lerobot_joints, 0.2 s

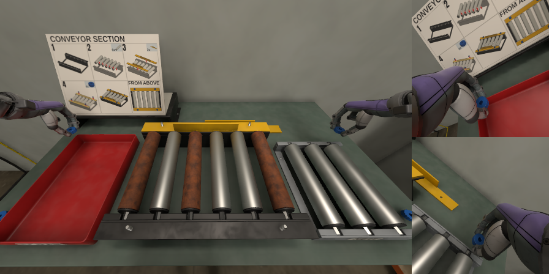R joints 109 84 -80 92 88 -52 1, 527 -464 120, -1 0 -100, 99 12 -1, 19, tips 15 28 124, 23 63 125, 5 63 126, -10 43 56. L joints 112 85 -83 98 73 -54 28, 525 465 121, 0 0 -100, -99 -16 0, 19, tips 15 -29 124, 24 -63 125, 6 -63 125, -10 -42 56. Torso joints 369. Base. Head 0 47. Camera 184 0 447, 68 0 -73, 0 -100 0
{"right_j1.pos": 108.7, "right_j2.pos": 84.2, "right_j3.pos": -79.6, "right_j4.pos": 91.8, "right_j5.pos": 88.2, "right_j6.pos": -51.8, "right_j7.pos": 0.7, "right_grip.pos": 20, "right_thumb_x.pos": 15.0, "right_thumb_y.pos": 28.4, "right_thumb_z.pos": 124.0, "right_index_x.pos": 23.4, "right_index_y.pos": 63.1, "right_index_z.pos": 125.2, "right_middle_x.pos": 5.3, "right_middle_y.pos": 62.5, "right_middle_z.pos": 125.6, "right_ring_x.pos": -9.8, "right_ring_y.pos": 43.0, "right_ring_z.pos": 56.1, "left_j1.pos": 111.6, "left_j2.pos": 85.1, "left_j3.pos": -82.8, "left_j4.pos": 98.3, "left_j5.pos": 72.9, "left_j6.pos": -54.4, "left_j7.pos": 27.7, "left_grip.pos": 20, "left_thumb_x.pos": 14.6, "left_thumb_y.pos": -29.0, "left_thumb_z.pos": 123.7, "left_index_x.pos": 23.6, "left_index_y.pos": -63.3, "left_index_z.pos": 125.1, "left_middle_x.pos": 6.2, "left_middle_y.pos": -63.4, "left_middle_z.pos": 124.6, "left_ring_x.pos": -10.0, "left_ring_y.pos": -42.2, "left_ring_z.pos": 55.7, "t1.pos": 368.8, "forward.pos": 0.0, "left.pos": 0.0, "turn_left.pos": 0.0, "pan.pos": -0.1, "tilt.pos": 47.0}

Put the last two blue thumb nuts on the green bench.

{"right_j1.pos": 106.0, "right_j2.pos": 87.0, "right_j3.pos": -79.4, "right_j4.pos": 86.6, "right_j5.pos": 88.5, "right_j6.pos": -49.1, "right_j7.pos": 1.4, "right_grip.pos": 5, "right_thumb_x.pos": 15.4, "right_thumb_y.pos": 49.4, "right_thumb_z.pos": 117.0, "right_index_x.pos": 21.6, "right_index_y.pos": 51.2, "right_index_z.pos": 121.2, "right_middle_x.pos": 5.4, "right_middle_y.pos": 51.1, "right_middle_z.pos": 120.4, "right_ring_x.pos": -9.8, "right_ring_y.pos": 42.6, "right_ring_z.pos": 56.1, "left_j1.pos": 108.8, "left_j2.pos": 88.1, "left_j3.pos": -82.5, "left_j4.pos": 90.4, "left_j5.pos": 80.3, "left_j6.pos": -49.6, "left_j7.pos": 15.8, "left_grip.pos": 5, "left_thumb_x.pos": 16.7, "left_thumb_y.pos": -49.1, "left_thumb_z.pos": 117.2, "left_index_x.pos": 21.8, "left_index_y.pos": -52.4, "left_index_z.pos": 121.6, "left_middle_x.pos": 5.9, "left_middle_y.pos": -53.5, "left_middle_z.pos": 120.7, "left_ring_x.pos": -10.0, "left_ring_y.pos": -41.8, "left_ring_z.pos": 56.4, "t1.pos": 368.8, "forward.pos": -0.1, "left.pos": -0.1, "turn_left.pos": 0.0, "pan.pos": -0.1, "tilt.pos": 47.0}
